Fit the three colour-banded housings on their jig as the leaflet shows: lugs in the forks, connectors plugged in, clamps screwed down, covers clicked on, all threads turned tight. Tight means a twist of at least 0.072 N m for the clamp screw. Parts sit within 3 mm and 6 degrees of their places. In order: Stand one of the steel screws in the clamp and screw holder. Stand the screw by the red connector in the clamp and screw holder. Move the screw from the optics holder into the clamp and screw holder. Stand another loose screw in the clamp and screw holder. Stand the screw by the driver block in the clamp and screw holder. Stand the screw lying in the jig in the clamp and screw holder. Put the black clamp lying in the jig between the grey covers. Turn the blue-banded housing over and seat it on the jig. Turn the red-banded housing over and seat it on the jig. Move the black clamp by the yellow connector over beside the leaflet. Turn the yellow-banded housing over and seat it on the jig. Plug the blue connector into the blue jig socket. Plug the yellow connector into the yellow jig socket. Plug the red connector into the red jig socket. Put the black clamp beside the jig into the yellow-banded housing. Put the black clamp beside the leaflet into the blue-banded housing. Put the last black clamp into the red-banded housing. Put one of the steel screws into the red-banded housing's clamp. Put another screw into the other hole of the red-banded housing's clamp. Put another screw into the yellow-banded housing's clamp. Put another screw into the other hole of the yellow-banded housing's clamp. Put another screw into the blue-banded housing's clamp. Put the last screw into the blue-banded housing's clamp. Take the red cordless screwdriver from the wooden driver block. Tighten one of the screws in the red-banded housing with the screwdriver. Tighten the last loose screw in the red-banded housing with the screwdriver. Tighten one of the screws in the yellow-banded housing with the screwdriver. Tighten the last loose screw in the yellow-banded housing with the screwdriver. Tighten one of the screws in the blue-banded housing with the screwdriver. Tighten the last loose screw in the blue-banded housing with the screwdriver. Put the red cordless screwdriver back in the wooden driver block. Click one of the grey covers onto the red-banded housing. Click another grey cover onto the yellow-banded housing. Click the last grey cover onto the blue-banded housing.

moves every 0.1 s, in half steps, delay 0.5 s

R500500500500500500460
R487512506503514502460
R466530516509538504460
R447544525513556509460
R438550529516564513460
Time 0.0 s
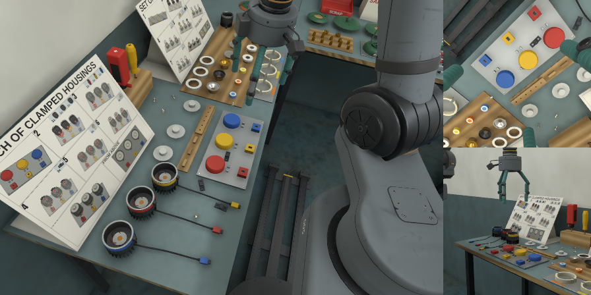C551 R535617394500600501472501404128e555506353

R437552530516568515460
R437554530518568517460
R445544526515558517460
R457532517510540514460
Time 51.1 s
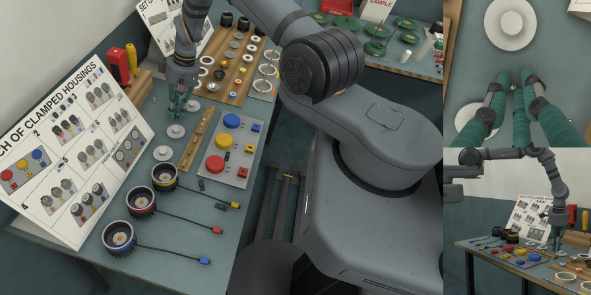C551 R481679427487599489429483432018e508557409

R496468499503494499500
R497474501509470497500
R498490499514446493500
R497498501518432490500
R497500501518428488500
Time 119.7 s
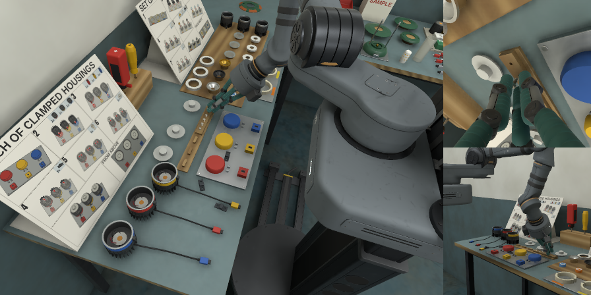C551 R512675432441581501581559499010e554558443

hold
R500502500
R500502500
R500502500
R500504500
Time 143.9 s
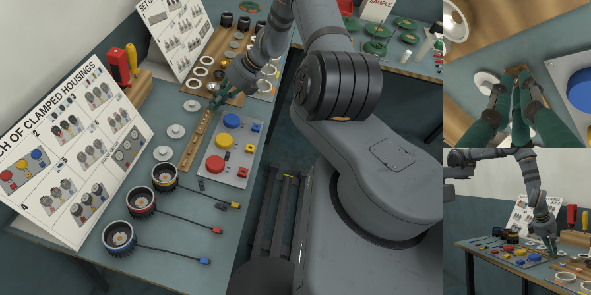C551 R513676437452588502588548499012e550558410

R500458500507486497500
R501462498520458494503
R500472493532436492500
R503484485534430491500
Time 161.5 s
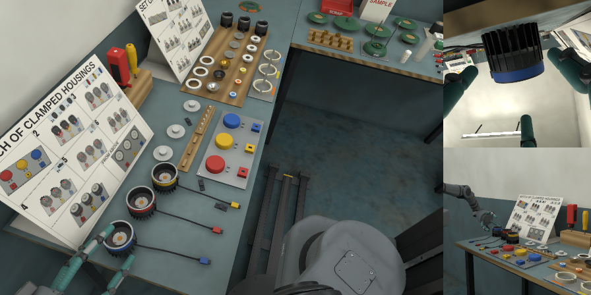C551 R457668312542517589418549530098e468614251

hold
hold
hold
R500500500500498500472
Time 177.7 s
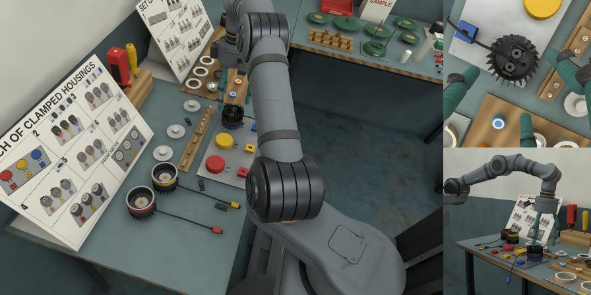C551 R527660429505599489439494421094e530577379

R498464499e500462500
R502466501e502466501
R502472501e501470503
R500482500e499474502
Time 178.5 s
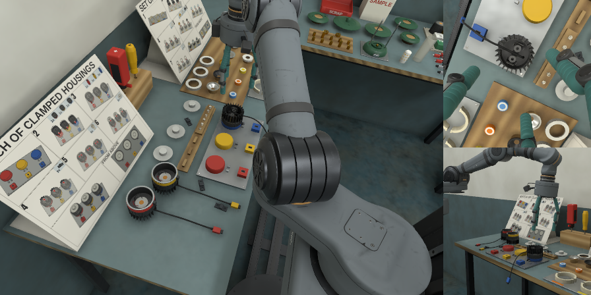C551 R527643429505599489439494421094e530560379

R500498500
R494490491504496498504
R483478475512486496500
R468476447520478492500
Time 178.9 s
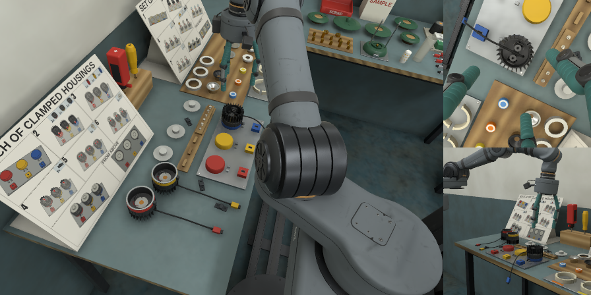C551 R527641429505599489439494421094e530557379

R452484423525474488500
R446494412526472486500
R445498409524474485500
R448498408524474482500
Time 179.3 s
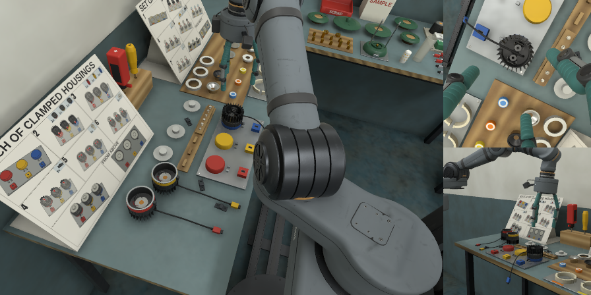C551 R525639427506600493443498418098e527553374

R445498409522474481500e457482373
R443498408522474481500e462488379
R445500409522474478500
R447500410523474477500
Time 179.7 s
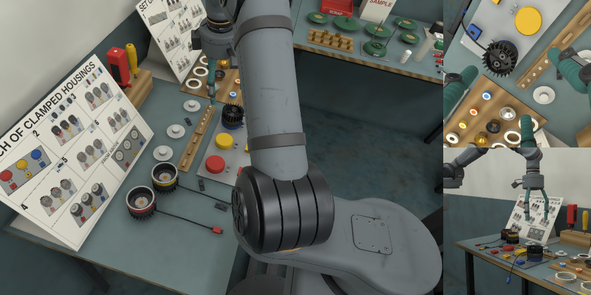C551 R514637409514598515461519410098e516541346

R444498410523476477500
R443496408521478475500
R444496410519478474500
R444498410520478473500
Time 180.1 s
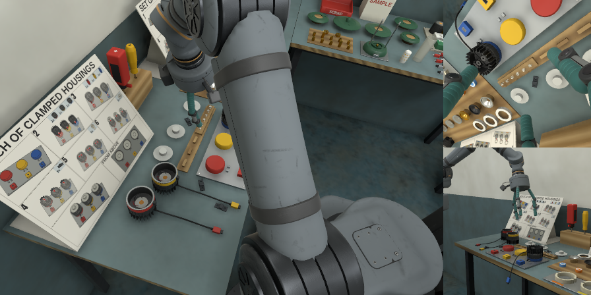C551 R504636392521592533480537409098e509538325

R444498410520478473500
R444498410521480471500e452540416
R444496410521482471500
R446504412521482468500
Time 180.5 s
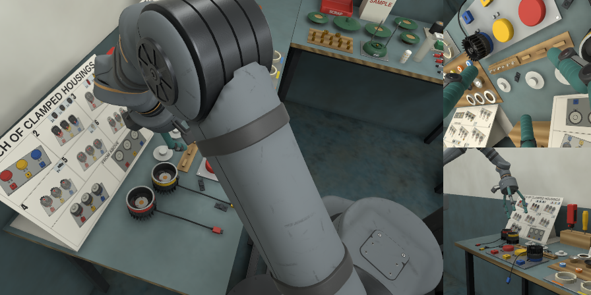C551 R491636372528581551503552415098e502538303

R446516414521480464500
R453540426523482462500
R464568445524482460500
R479590470522484459500
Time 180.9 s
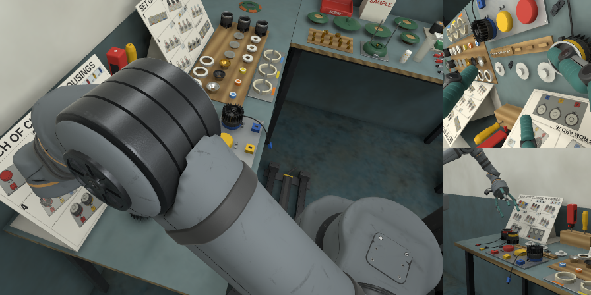C551 R477635350534563569531562428098e489547281

R491602489520488463500
R500594500518490469500
R502576504513492477500
R502548504505496484500
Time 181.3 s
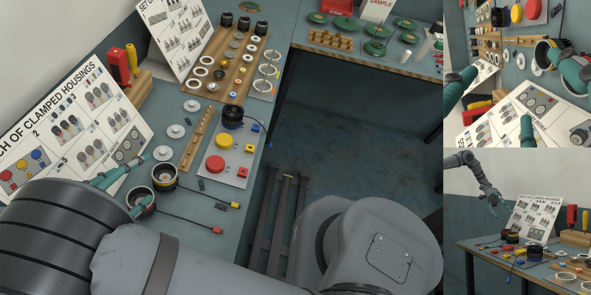C551 R467643334538540583557561445098e474567267

R502522504
hold
hold
hold
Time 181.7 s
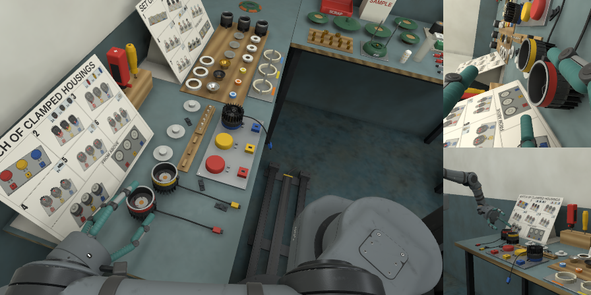C551 R466663332539518590574552457098e467598264

R499510509499498502500
R500520519e507514512
R502520526499498502500e509516515
R505514525
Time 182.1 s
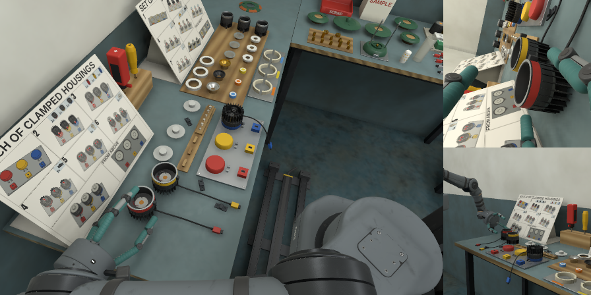C551 R466665333539517590576549458098e467602265

R506510523
R507506522
R504504512
R502500504
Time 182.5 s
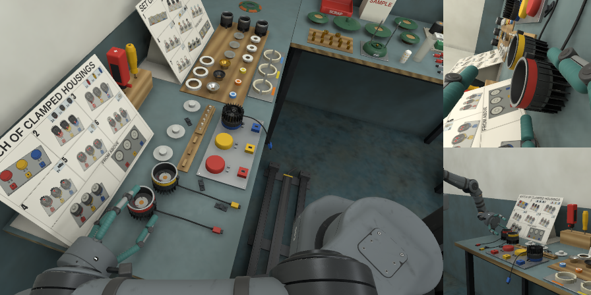C551 R466668336538518591576550458098e468605267

hold
R500500500
hold
R500500500500500500472
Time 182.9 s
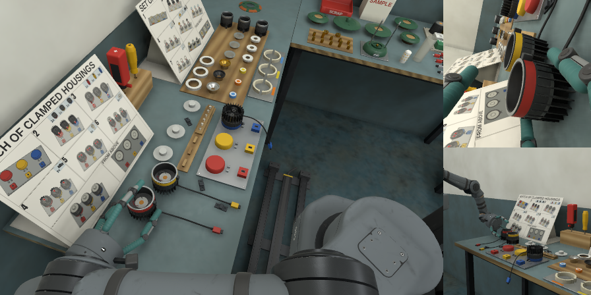C551 R468670340538518591576550459098e468605270

hold
hold
hold
hold
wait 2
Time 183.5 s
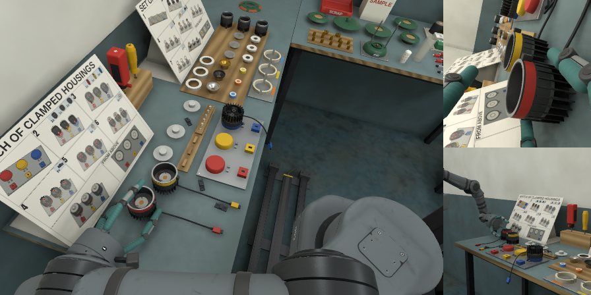C551 R468670340538518591576550459097e468605270

hold
hold
hold
hold
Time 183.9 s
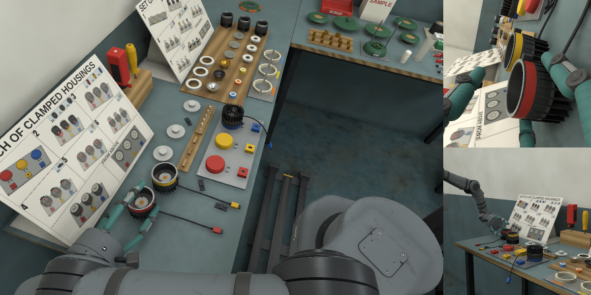C551 R468670340538518591576550459081e468605270

hold
hold
hold
R507480500482502505500
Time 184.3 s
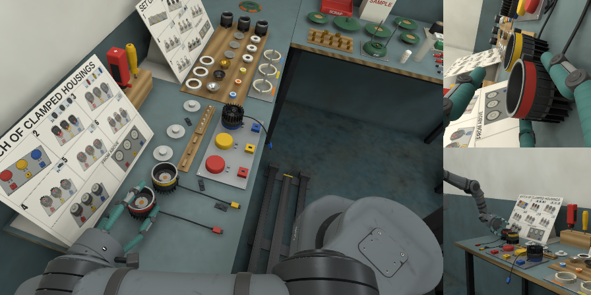C551 R468670340538518591576550459080e468605270

R516464498464502515500
R525464490454506520500
R533474486452508521500
R530486487451508523500
R529494488451508523500e560394540
R530500487454508527500e564404545
R528504487454508530500e569416548
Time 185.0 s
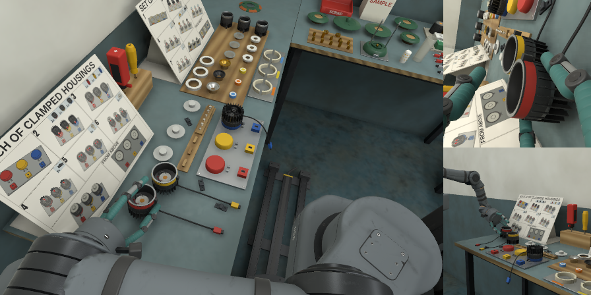C551 R471665340536541584571546447080e470582272

R525510488455506532500e569430555
R521512490457504536500e570438558
R519518493459502540500e569450567
R513520494459500540500e562468577
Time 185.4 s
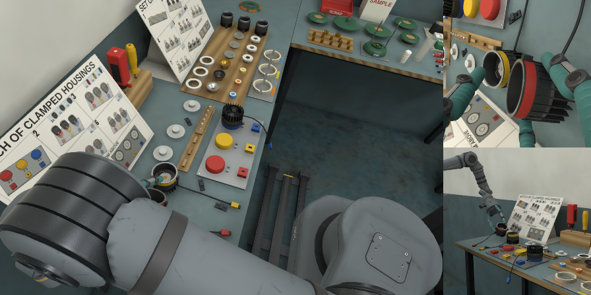C551 R477663337528573562560537429080e483557280

R507526497462498540500e548484591
R501528503464496541500e541498608
R501534498463496538500e535516621
R497530505471496533500
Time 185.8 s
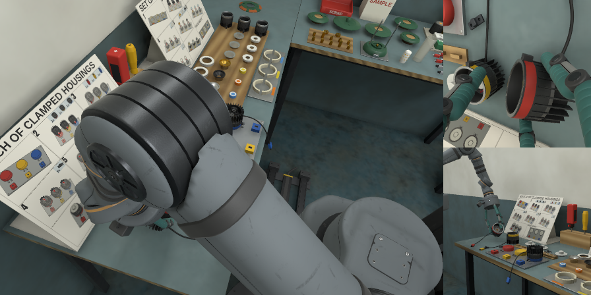C551 R482666334506593535550528418080e499544291

R498526503480496520500
R500518500490496508500
R500508500498498503500
R500502500501500503513
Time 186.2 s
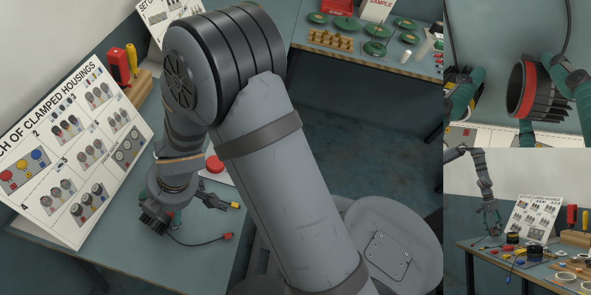C551 R483670334481597512545519413080e507542306

R500502500500500500500
hold
hold
R502500501502500497500
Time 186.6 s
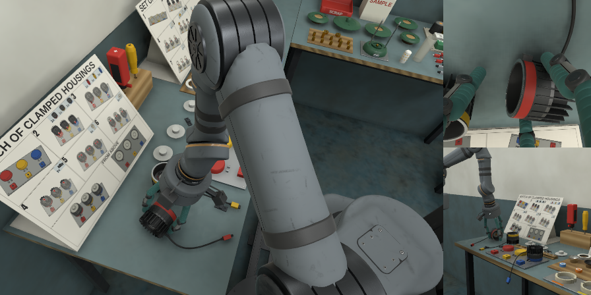C551 R483675334468595499545515412080e511547324

R502498501513504487500
R502494501526508474500
R502490497531510463500
R502488494530510458500
